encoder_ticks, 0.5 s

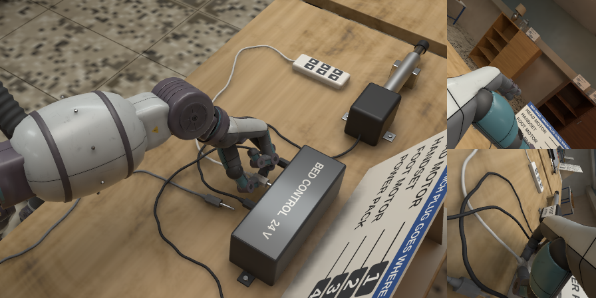R joints 130 25 -93 96 75 -46 -26, 832 124 39, 56 -5 -82, -3 100 -8, 3, tips 24 41 133, 27 74 136, 9 56 78. L joints 77 70 9 143 56 -84 127, 587 316 420, 76 -61 -22, -63 -77 -2, 119, tips 21 13 152, 30 -130 154, 6 -130 154. Torso joints 276. Camera 1165 -461 871, -39 54 -74, 79 62 3
3524,2335,987,3138,2898,1527,1749,3,24,41,133,27,74,136,9,56,78,2930,2848,2153,3679,2691,1098,3498,119,21,13,152,30,-130,154,6,-130,154,276

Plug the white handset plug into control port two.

3522,2328,991,3117,2911,1528,1728,0,26,63,121,31,53,123,9,56,78,2929,2847,2153,3678,2690,1098,3497,119,21,13,152,30,-130,154,6,-130,154,276
